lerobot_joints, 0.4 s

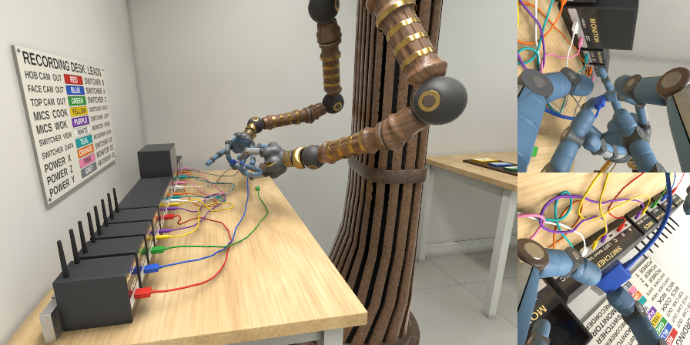R joints -56 -31 42 106 79 -50 -69, 493 -110 150, 38 79 -48, 30 38 87, 16, tips 0 -17 162, 116 0 177, 0 18 161, -116 0 177. L joints -54 -39 4 109 -116 -23 -10, 416 21 180, 85 -50 -15, 45 57 69, 38, tips 0 29 179, 29 0 179, 0 -29 179, -29 0 179. Torso joints 601. Base. Camera 334 1179 436, 3 -97 -25, -100 -2 -3
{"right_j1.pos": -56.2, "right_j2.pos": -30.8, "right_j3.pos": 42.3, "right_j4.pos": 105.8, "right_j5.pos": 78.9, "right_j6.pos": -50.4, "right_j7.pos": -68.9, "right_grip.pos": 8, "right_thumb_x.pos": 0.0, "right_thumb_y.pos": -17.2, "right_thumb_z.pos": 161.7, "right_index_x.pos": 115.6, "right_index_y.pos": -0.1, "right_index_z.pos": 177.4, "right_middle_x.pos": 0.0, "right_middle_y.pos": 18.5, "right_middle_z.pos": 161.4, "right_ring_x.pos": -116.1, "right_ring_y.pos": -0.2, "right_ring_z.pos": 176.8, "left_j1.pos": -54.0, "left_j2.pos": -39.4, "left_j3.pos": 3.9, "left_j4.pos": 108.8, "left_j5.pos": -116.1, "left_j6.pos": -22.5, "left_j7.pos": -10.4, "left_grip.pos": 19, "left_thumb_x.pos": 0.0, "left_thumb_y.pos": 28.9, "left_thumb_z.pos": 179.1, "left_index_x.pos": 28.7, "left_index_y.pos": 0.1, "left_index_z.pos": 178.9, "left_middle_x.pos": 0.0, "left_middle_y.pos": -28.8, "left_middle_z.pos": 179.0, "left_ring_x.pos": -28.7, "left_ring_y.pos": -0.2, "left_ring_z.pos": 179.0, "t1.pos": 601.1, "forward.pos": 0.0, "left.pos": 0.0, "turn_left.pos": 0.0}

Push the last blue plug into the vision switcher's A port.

{"right_j1.pos": -59.8, "right_j2.pos": -22.4, "right_j3.pos": 50.2, "right_j4.pos": 92.6, "right_j5.pos": 96.1, "right_j6.pos": -64.4, "right_j7.pos": -89.1, "right_grip.pos": 1, "right_thumb_x.pos": 0.0, "right_thumb_y.pos": -12.8, "right_thumb_z.pos": 158.7, "right_index_x.pos": 116.2, "right_index_y.pos": -0.1, "right_index_z.pos": 176.6, "right_middle_x.pos": -0.2, "right_middle_y.pos": 10.8, "right_middle_z.pos": 156.8, "right_ring_x.pos": -116.8, "right_ring_y.pos": -0.2, "right_ring_z.pos": 176.5, "left_j1.pos": -54.1, "left_j2.pos": -39.4, "left_j3.pos": 3.9, "left_j4.pos": 108.8, "left_j5.pos": -116.1, "left_j6.pos": -22.6, "left_j7.pos": -10.3, "left_grip.pos": 19, "left_thumb_x.pos": 0.0, "left_thumb_y.pos": 28.9, "left_thumb_z.pos": 179.2, "left_index_x.pos": 28.5, "left_index_y.pos": 0.1, "left_index_z.pos": 179.2, "left_middle_x.pos": 0.0, "left_middle_y.pos": -28.6, "left_middle_z.pos": 179.3, "left_ring_x.pos": -29.0, "left_ring_y.pos": -0.2, "left_ring_z.pos": 179.2, "t1.pos": 601.2, "forward.pos": 0.0, "left.pos": 0.0, "turn_left.pos": 0.0}
